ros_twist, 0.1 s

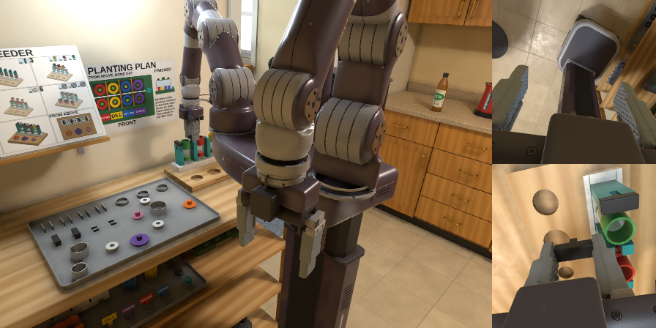R -19 -590 1064, 1 0 -100, 11 -99 0, 39. L 278 255 1214, -1 0 -100, 29 -96 0, 94. Base. Camera 551 548 1538, -54 -73 -42, -81 58 3

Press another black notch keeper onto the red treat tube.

right_twist: {linear: {x: -0.079, y: -0.154, z: -0.003}, angular: {x: 0.00, y: 0.00, z: 0.00}}
right_gripper: {position: 0.000}
left_twist: {linear: {x: 0.000, y: 0.000, z: 0.000}, angular: {x: 0.00, y: 0.00, z: 0.00}}
left_gripper: {position: 0.094}
cmd_vel: {linear: {x: 0.000, y: 0.000}, angular: {z: 0.00}}
